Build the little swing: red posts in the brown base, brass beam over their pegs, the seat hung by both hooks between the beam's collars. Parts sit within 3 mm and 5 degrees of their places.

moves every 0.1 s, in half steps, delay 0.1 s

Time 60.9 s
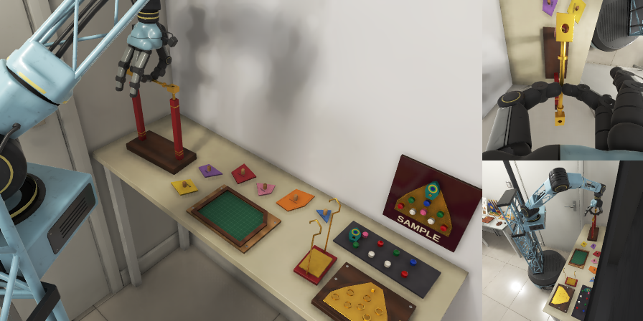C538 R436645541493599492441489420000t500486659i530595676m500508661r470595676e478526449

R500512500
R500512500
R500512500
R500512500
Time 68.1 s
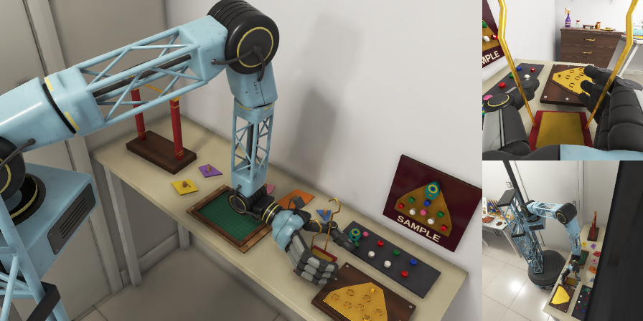C538 R564700416577517439438500421076t500444676i530545679m500544678r470543678e504572447

Rt500510500i500488500m500488500r500488500
Rt500511500i500488500m500488500r500488500
Rt500512500i500488500m500489500r500488500
Rt500512500i500502500m500494500r500494500
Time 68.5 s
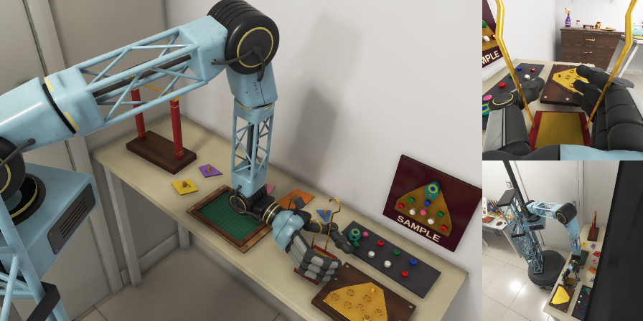C538 R564700417577518439438500421054t500454676i530533679m500531678r470531678e504572447

Rt500512500m500495500r500495500
Rt500504499i500495499m500497499r500497499
Rt500512496i500486497m500491497r500491497
Rt500520493i500481495m500486495r500486495
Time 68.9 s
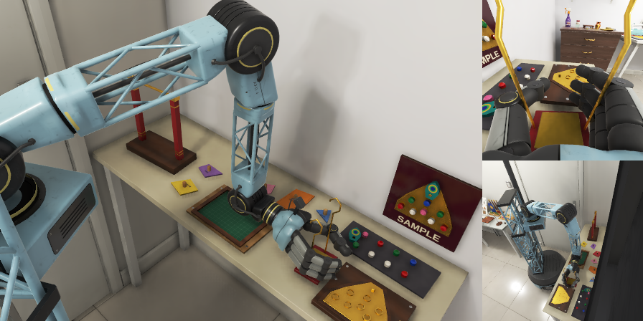C538 R564700417577518439438500421037t500464676i530530678m500525678r470525678e504572447

Rt500523492m500486495r500486495
Rt500522493i500489497m500486496r500486496
R500500500t500517496i500491499m500489498
hold
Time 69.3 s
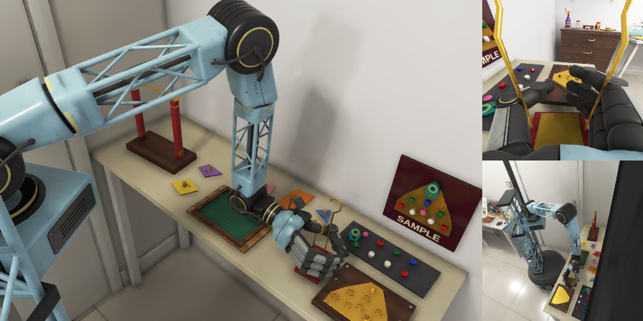C538 R564700416577517439438500421019t500474671i530519675m500516674r470518675e504572447

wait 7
Rt500515497i500490498m500489497
hold
R500498500
R500482500
R500466500
R500456500
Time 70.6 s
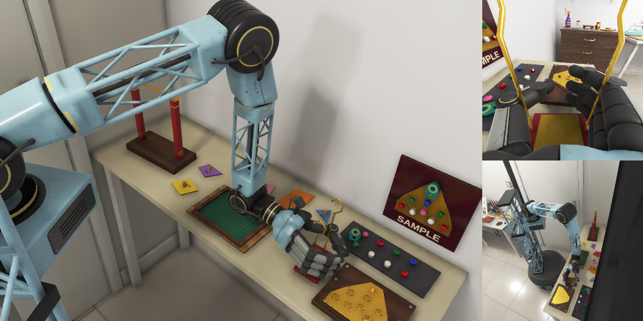C538 R564699416577517439438500421019t500474671i530518676m500516675r470517675e504571447

R497462499
R500472500
R500482500
R500490500
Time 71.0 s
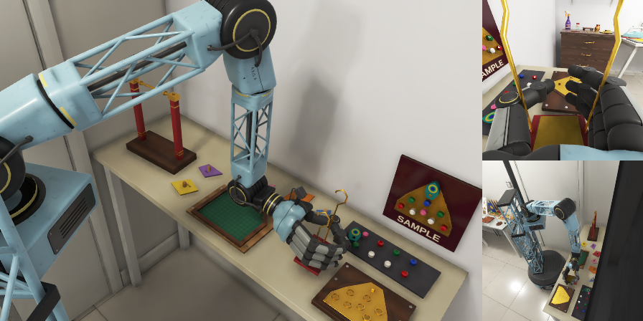C538 R564691417578518439438500421019t500473671i530518676m500516675r470517675e502564446

hold
hold
hold
R484494515500496500500
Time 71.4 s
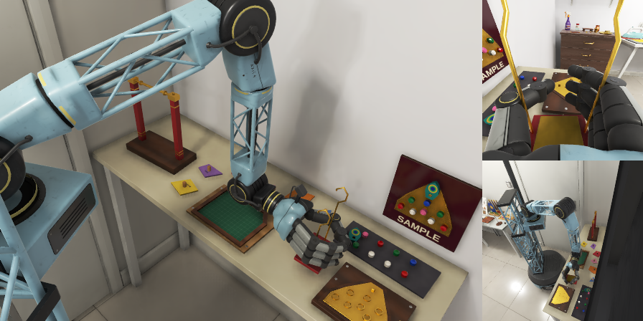C538 R564690417577517439438500421019t500473671i530518676m500516675r470517675e502563446

R465488535501492502500
R445482555499486503500e476476525
R431478567499482503500e469474533
R421478573499480503500e461474542
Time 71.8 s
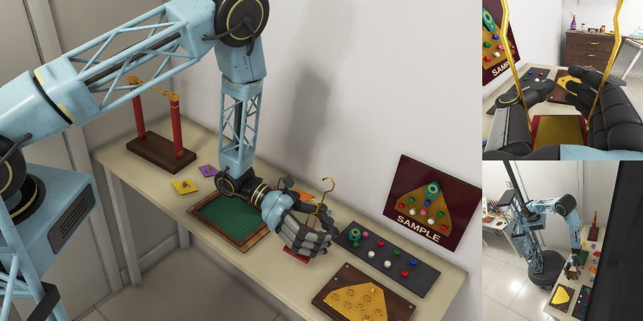C538 R555687425582518445444499417019t500473671i530518676m500516675r470517675e499560449

R416480577499480503500e458474545
R415480575498480504500e458478545
R416482572501478504500e456480543
R412486570501478504500e456484543
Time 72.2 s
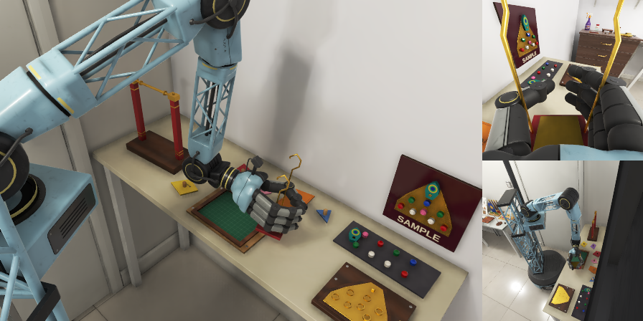C538 R538683441589520458458497409019t500473671i530518676m500516675r470517675e490555458

R410490567499478503500e455490544
R410490567499478503500e453494545
R409490565499478503500t500514498i500492498m500491498r500489497e453494545
R408492563498476504500e451496546
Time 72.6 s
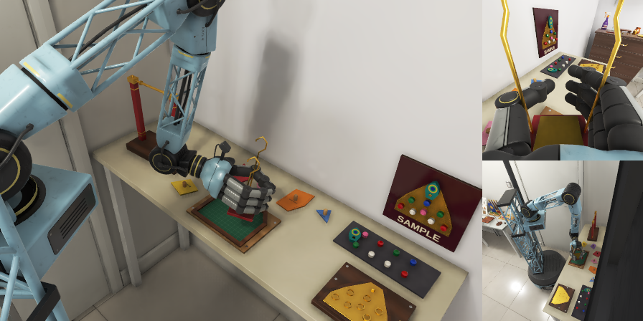C538 R522681454593523472472497404019t500473671i530518676m500516675r470516675e481552467

R406496562499476506500e449500543
R405498560501476504500e448504544
R403500559501476504500e448506544
R404500558498476504500e448510544
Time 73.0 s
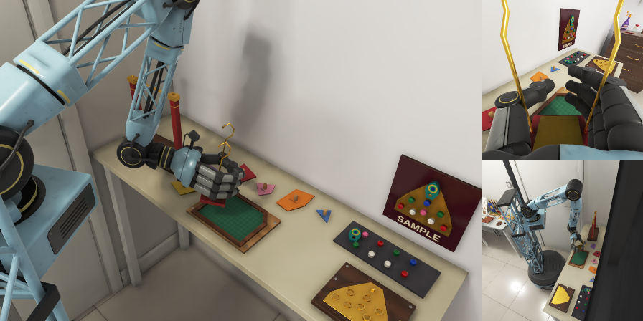C538 R500680469596526490491496400020t500473672i530517675m500516675r470516675e470551477

R403502556498474504500
R403504556501474504500
R402506555501472504500
R404508554499472506500
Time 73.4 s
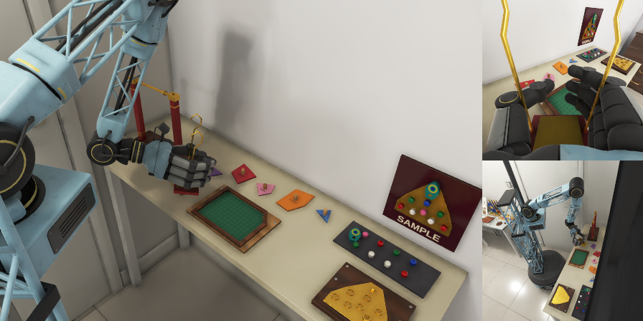C538 R479680482595529508510495401020t500473672i530517675m500516675r470516675e458553486

R404508554499472506500e441514534
R404508554499470506500e443514530
R404510554499468506500e440514530
R405510555499466506500e439510528
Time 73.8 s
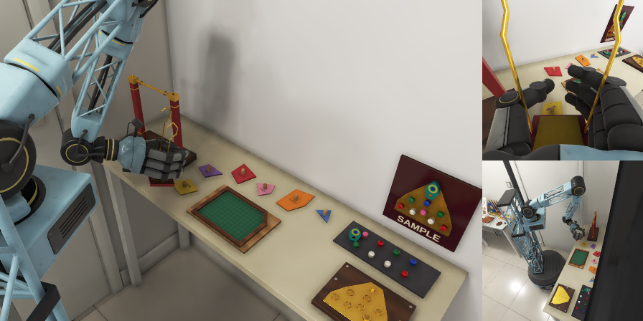C538 R459682494591532528531495405020t500473672i530517675m500516675r470516675e445556494

R406512557499466506500e440508525
R410512559500464507500e446502519
R416512562498462508500e453496512
R426508563498460508500
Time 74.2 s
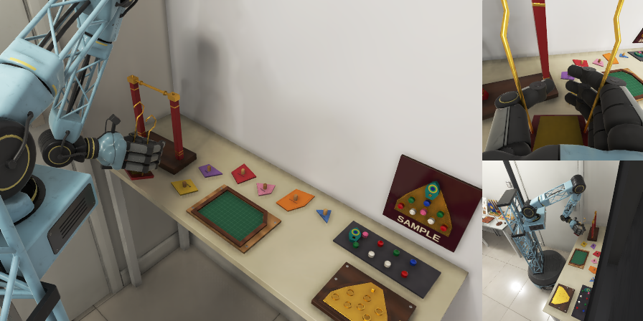C538 R441685505581535546551496414020t500473672i530517675m500516675r470516675e433558500

R439506564498460508500
R460504567500464507500
R485500568499470506500
R508498559499480503500
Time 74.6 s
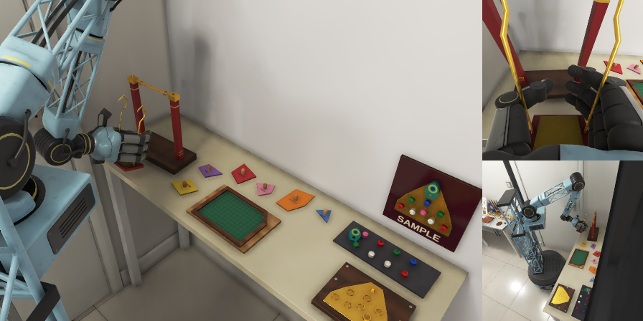C538 R427687521563539567574499432020t500473672i530517675m500516675r470516675e426555500

R524498544499492503500
R524498530
R518496520
R508498509
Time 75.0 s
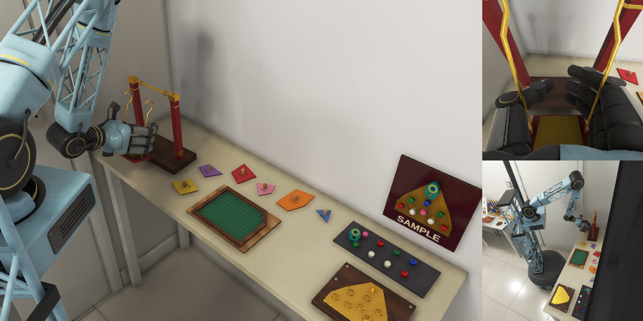C538 R430687529558540571577499437020t500473672i530517675m500516675r470516675e429551498

hold
R502500499
hold
hold
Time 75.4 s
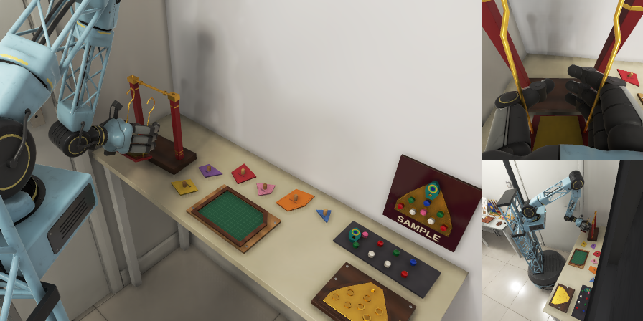C538 R431686530558541571577500437020t500473672i530517675m500516675r470516675e430550497

hold
R508504512
R517510522498498501500i500491497
R523512531
R523512531
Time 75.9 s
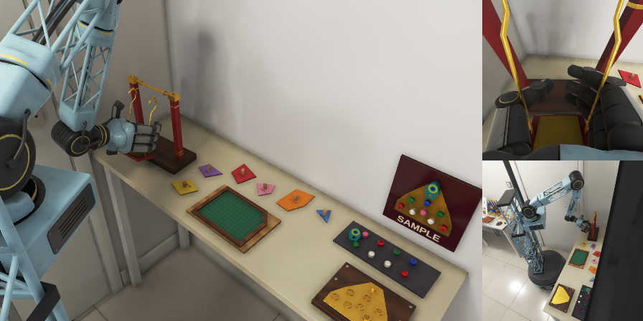C538 R433688533558541571578499437020t500473672i530517675m500516675r470516675e431551497

R521510529i500493498
R521506529
R520498527
R519492526
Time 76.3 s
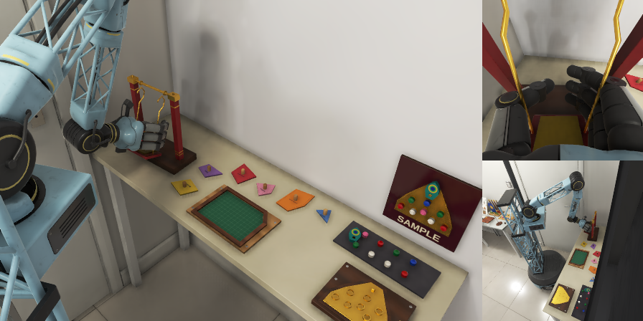C538 R437690539557541571578499437020t500473672i530516674m500516675r470516675e433551497

R517488522
R516484521i500494499
R514478517
R510474512
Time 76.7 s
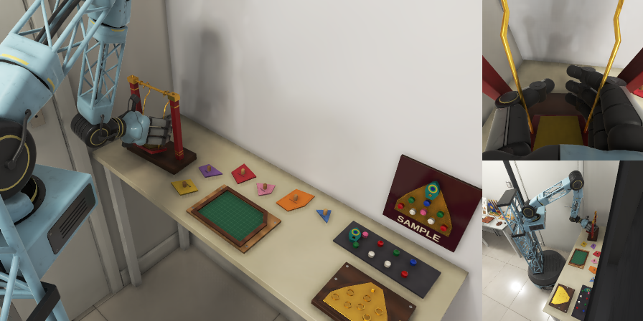C538 R441688544557541571578499437020t500473672i530516674m500516675r470516675e435548495

R501474502
R495476492
R487486484502500499500
R484498479
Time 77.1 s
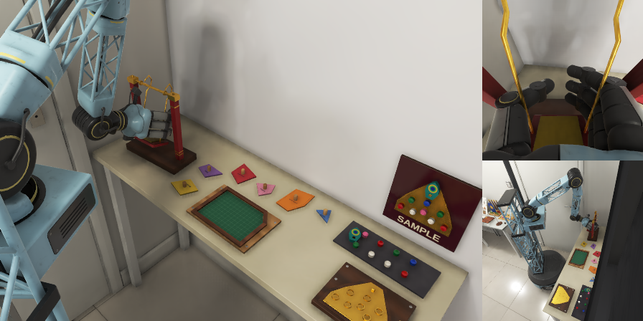C538 R442683545557541571578499438020t500473672i530516674m500516675r470516675e435543492

R486510483502500496500
R492516488
R496518493503500498500
R498514497
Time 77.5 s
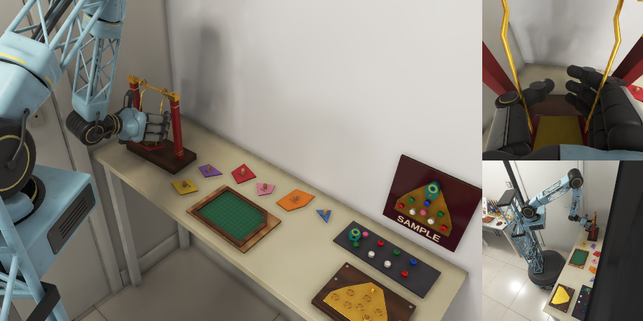C538 R439684542558539572578499438020t500473672i530516674m500516675r470516675e433546494

R499510498
hold
hold
R499500498500500500500t500511499i500496500m500493499r500491498
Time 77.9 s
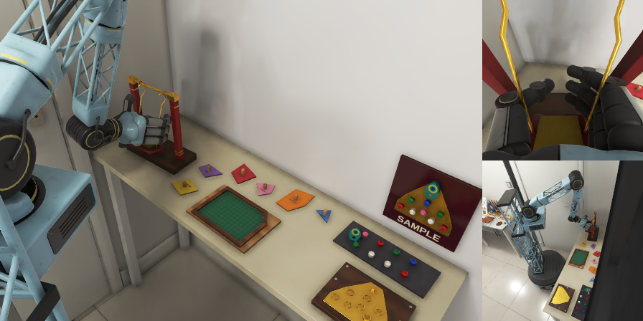C538 R439686541558538572578499438020t500472672i530516674m500516675r470516675e433549496

Rt500504500i500499500m500498500r500497500
R496500498502500499500t500500499i500500499m500501500r500501500
R496500498503500498500t500500499i500500499
R495500496505500497500
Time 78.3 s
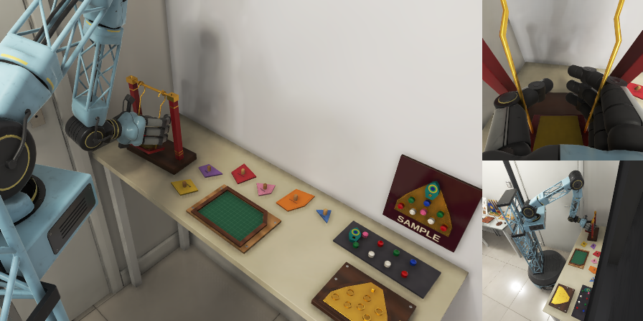C538 R439686541558537572578499438025t500470672i530518674m500518675r470518675e433549496

R494500494507500496500t500501500i500501500m500500499r500500499
R491498494507498496500t500499501i500503501m500502500r500502500
R489498495508498495500t500492502i500512502m500511501r500511501
R489498495510498493500t500485503i500522503m500521502r500521502
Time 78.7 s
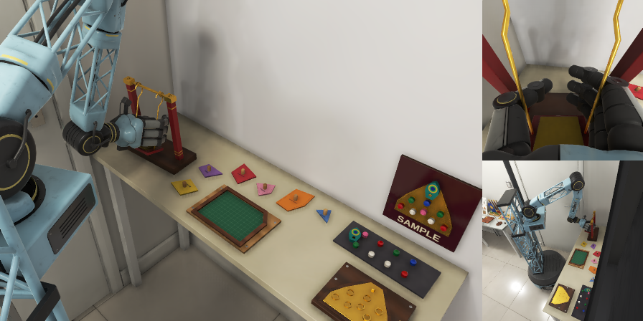C538 R438685540559533574578499438027t500469672i530519674m500519675r470519675e431552498

R489498495509498492500t500479503i500525503m500526503r500526503
R491498494509498492500t500482502m500520502r500520502
R493496493510500493500t500486501i500513501m500514501r500513501
R493498493508500495500t500488500i500510500m500510500r500509500
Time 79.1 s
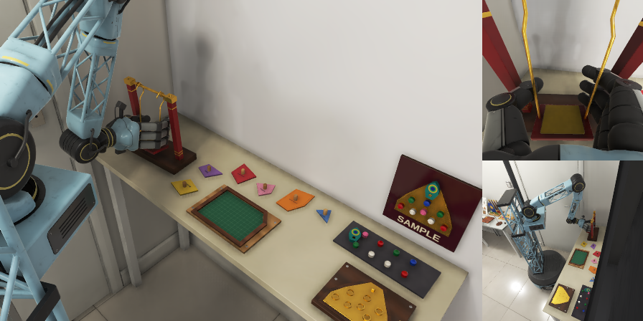C538 R435685539559524577579499439074t500449676i530545678m500545678r470546678e428557501

R491498494508500495500t500488500i500511500m500510500r500510500
R491498494508498495500t500488500i500511500m500511500r500511500
R494500494506498494500t500493500
R497500495504500495500t500497500
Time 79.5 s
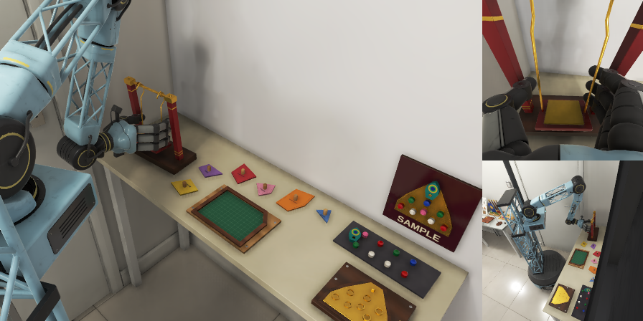C538 R434684538559518578580500440099t500436676i530557678m500558678r470558678e426562503

R498498497503500498500i500502500
hold
R499500498502500499500
hold
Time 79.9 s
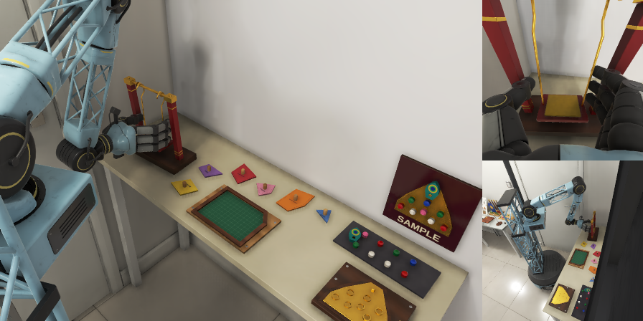C538 R433684537560515579580500440102t500435676i530560678m500560678r470560678e425564504

hold
hold
R499500498
R490498488
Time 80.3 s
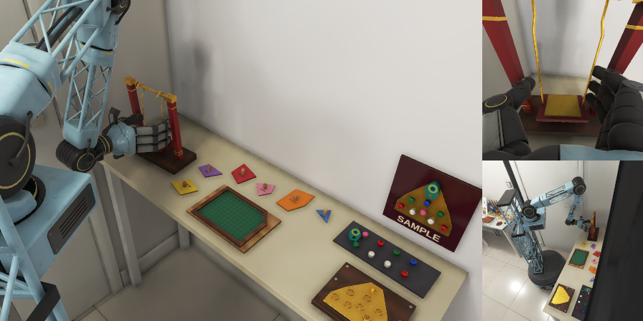C538 R433684537560515579580499440102t500435676i530560678m500560678r470561678e424565504

R480496473498500501500e470496505
R470492462497500502500e444484506
R464490456495500503500t500501500e431476505
R465490454493500507500t500502500e435470500
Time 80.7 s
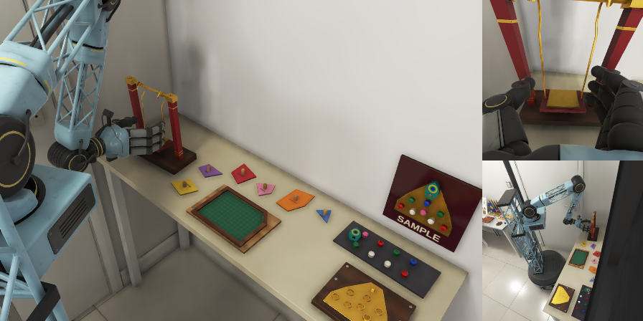C538 R428683531559517579580499440103t500435676i530560678m500560678r470560678e419563505

R469492456491502508500e455470496
R473494463490502507500t500502500e480478494
R480494473493502504500
R485496481495500503500
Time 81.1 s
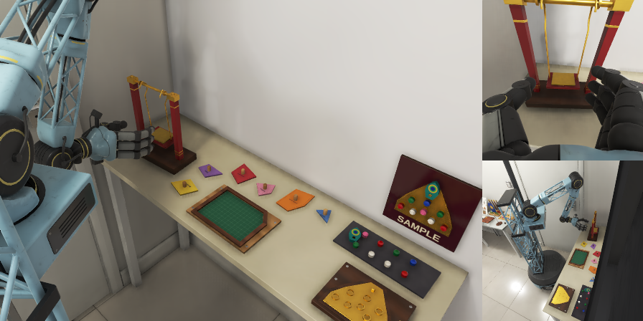C538 R422681522558524577580500440101t500436676i530560678m500560678r470560678e409558504

R491498487497500502500
hold
R499500498
hold
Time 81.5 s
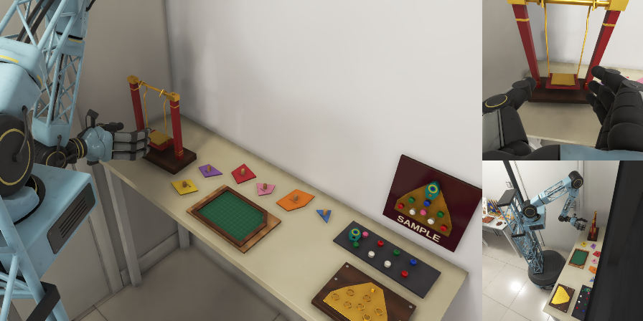C538 R420681520558527577580500440101t500437676i530560678m500560678r470560678e409557504

hold
hold
hold
hold
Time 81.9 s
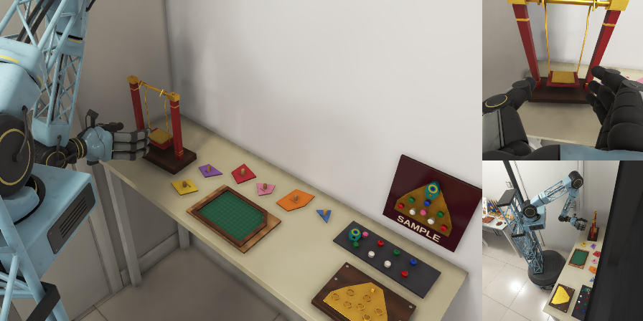C538 R420681520558527577580500440101t500437676i530560678m500560678r470560678e409557504

hold
hold
hold
hold
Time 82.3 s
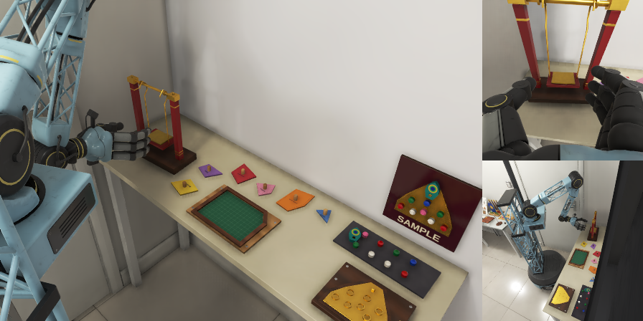C538 R420681520558527577580500440101t500437676i530560678m500560678r470560678e409557504

hold
hold
hold
hold
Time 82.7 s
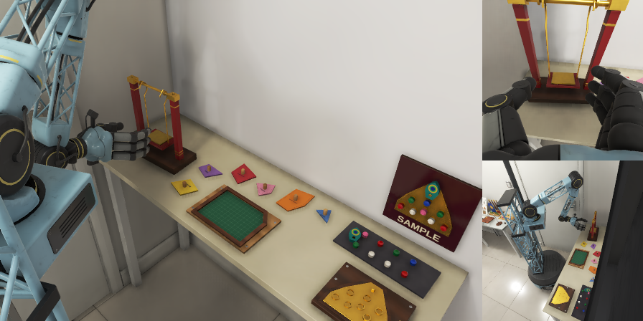C538 R420681520558527577580500440101t500437676i530560678m500560678r470560678e409557504

hold
hold
hold
hold
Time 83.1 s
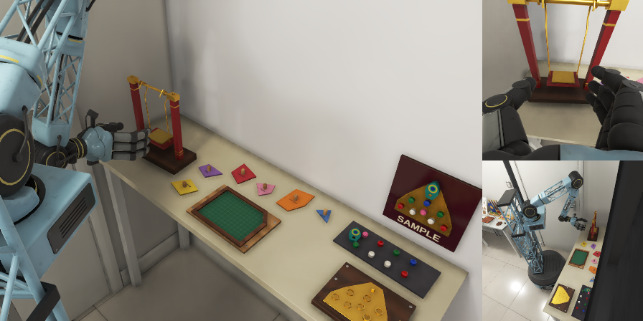C538 R420681520558527577580500440101t500437676i530560678m500560678r470560678e409557504

hold
hold
hold
hold
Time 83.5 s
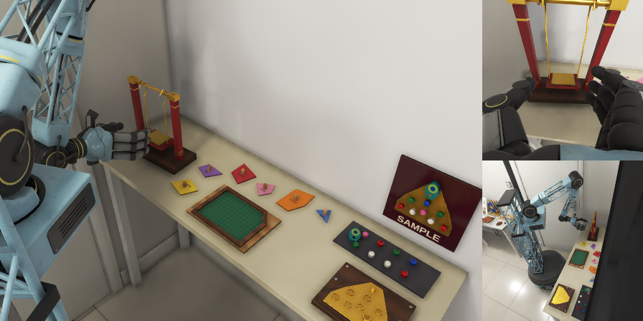C538 R420681520558527577580500440101t500437676i530560678m500560678r470560678e409557504

hold
hold
hold
hold
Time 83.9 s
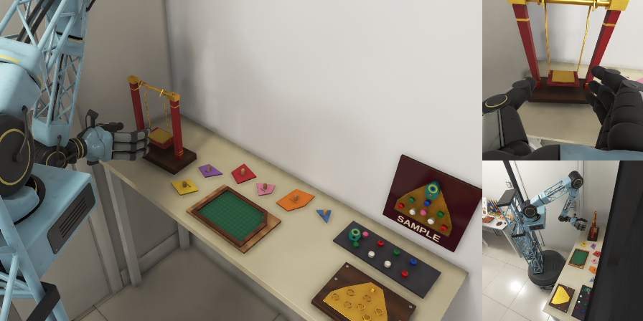C538 R420681520558527577580500440101t500437676i530560678m500560678r470560678e409557504

hold
hold
hold
hold
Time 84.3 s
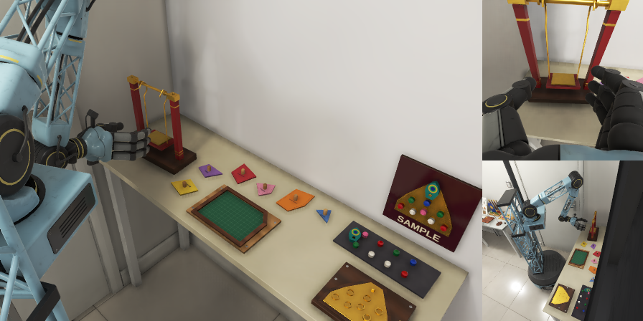C538 R420681520558527577580500440101t500437676i530560678m500560678r470560678e409557504

hold
hold
hold
hold
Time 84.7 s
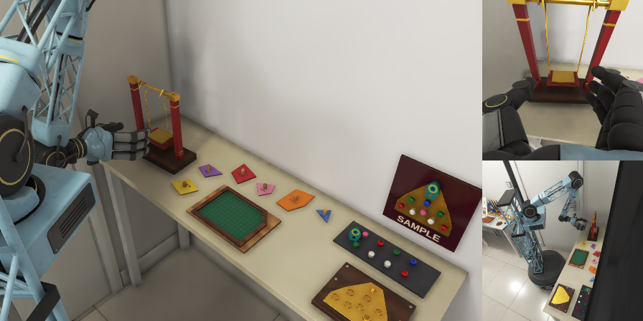C538 R420681520558527577580500440101t500437676i530560678m500560678r470560678e409557504

hold
hold
hold
hold
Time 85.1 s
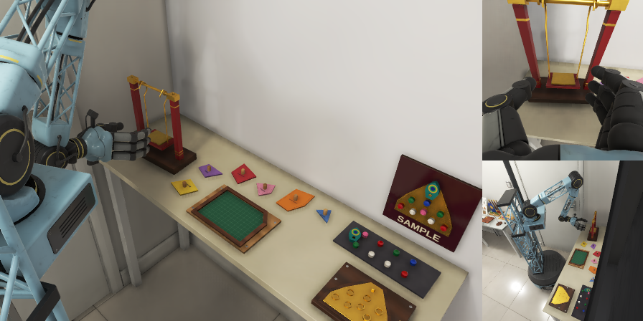C538 R420681520558527577580500440101t500437676i530560678m500560678r470560678e409557504

hold
hold
hold
hold
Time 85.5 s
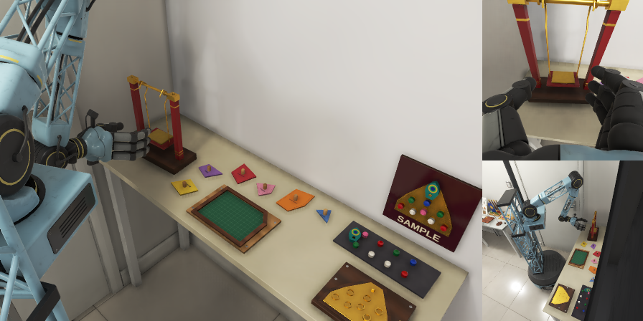C538 R420681520558527577580500440101t500437676i530560678m500560678r470560678e409557504

hold
hold
hold
hold
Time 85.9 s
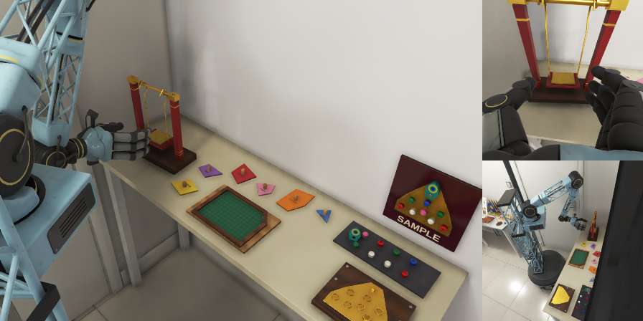C538 R420681520558527577580500440101t500437676i530560678m500560678r470560678e409557504

hold
hold
hold
hold
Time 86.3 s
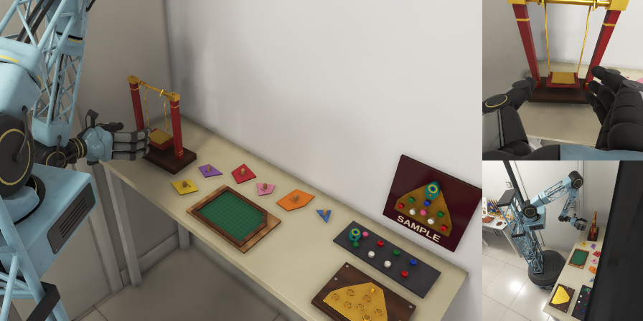C538 R420681520558527577580500440101t500437676i530560678m500560678r470560678e409557504

hold
hold
hold
hold
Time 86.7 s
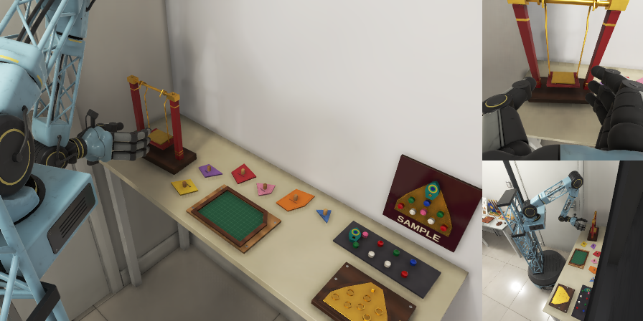C538 R420681520558527577580500440101t500437676i530560678m500560678r470560678e409557504

hold
hold
hold
hold
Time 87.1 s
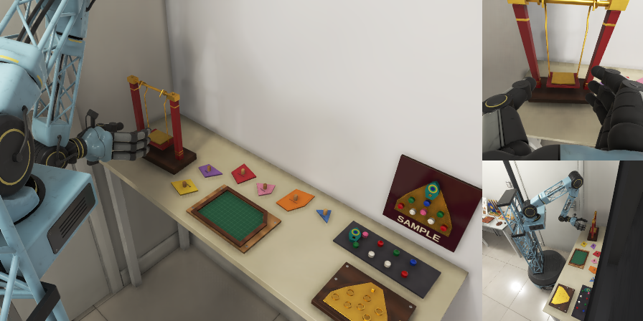C538 R420681520558527577580500440101t500437676i530560678m500560678r470560678e409557504

hold
hold
hold
hold
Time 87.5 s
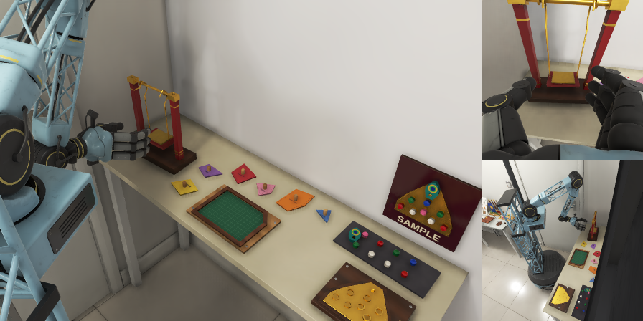C538 R420681520558527577580500440101t500437676i530560678m500560678r470560678e409557504

hold
hold
hold
hold
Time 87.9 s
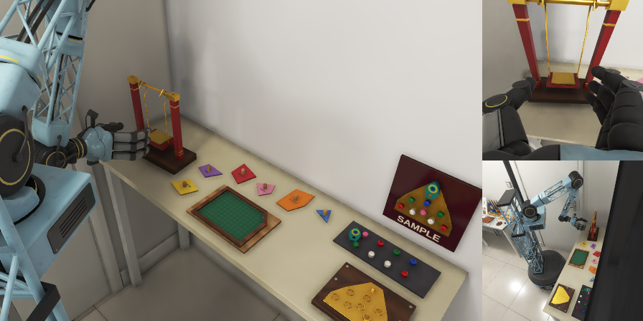C538 R420681520558527577580500440101t500437676i530560678m500560678r470560678e409557504

hold
hold
hold
hold
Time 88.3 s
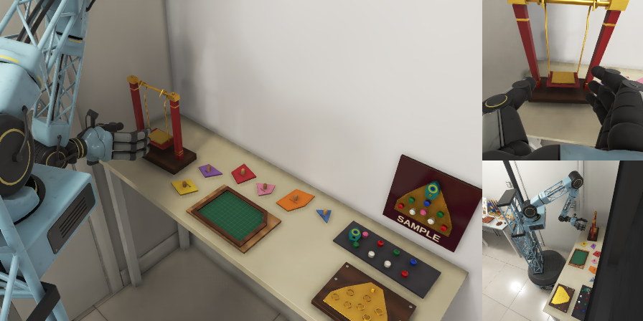C538 R420681520558527577580500440101t500437676i530560678m500560678r470560678e409557504

hold
hold
hold
hold
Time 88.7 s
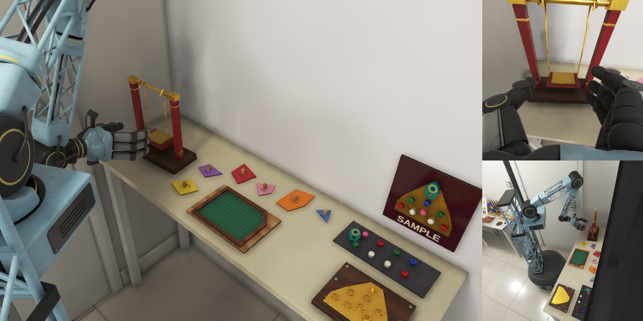C538 R420681520558527577580500440101t500437676i530560678m500560678r470560678e409557504

hold
hold
hold
hold
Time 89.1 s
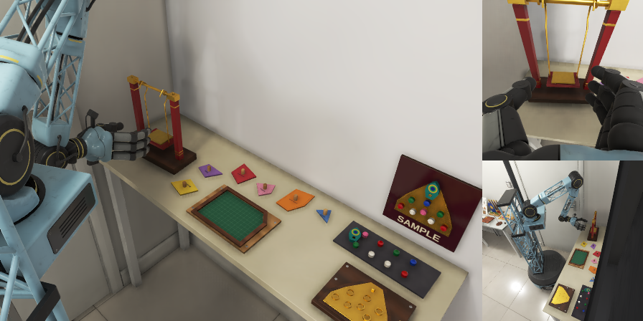C538 R420681520558527577580500440101t500437676i530560678m500560678r470560678e409557504

done
